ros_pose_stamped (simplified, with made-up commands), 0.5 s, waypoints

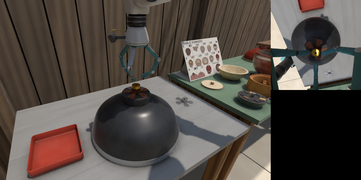R 602 176 230, 0 0 -100, 59 -81 0, 44, tips 0 -28 167, 25 14 167, -24 14 167. Base. Camera 206 509 487, 67 -56 -49, -64 -77 1
pose: {position: {x: 0.6016, y: 0.1756, z: 0.2297}, orientation: {x: -0.951, y: -0.309, z: 0.000, w: 0.000}}
gripper: {position: 0.0435}
thumb: {thumb_x: 0.0000, thumb_y: -0.0282, thumb_z: 0.1674}
index: {index_x: 0.0245, index_y: 0.0143, index_z: 0.1673}
middle: {middle_x: -0.0242, middle_y: 0.0139, middle_z: 0.1673}
base: {forward: 0.0000, left: 0.0000, turn_left: 0.000}

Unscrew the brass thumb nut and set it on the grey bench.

pose: {position: {x: 0.6014, y: 0.1756, z: 0.1919}, orientation: {x: -0.996, y: -0.090, z: 0.001, w: 0.002}}
gripper: {position: 0.0434}
thumb: {thumb_x: 0.0000, thumb_y: -0.0283, thumb_z: 0.1673}
index: {index_x: 0.0239, index_y: 0.0144, index_z: 0.1676}
middle: {middle_x: -0.0238, middle_y: 0.0135, middle_z: 0.1674}
